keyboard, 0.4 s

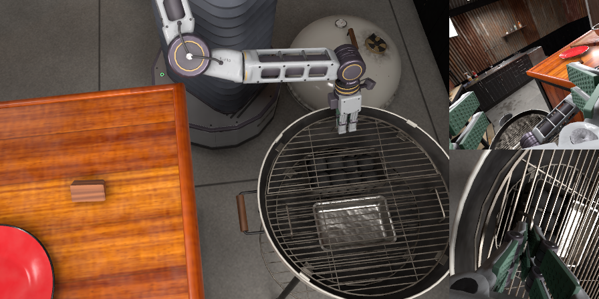R 339 1149 590, 18 94 -28, 12 -30 -95, 5. L 250 612 855, -33 7 -94, -93 15 34, 112. Camera 1927, -1 91 41, 100 1 0

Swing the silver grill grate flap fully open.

R> d3 r54 s38 i3 x5
